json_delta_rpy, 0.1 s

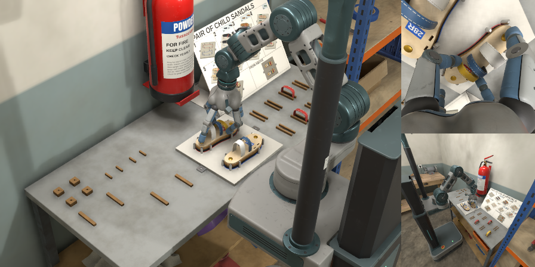R 457 -153 52, 4 5 -100, 100 0 4, 44, tips 0 -30 155, 98 0 156, 0 33 157, -98 0 156. Base. Camera -504 1022 1263, 52 -58 -63, -74 -67 0

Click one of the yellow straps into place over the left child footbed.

{"arm": {"position": {"x": -0.1, "y": -0.2, "z": 4.3}, "grip": 0.18}}
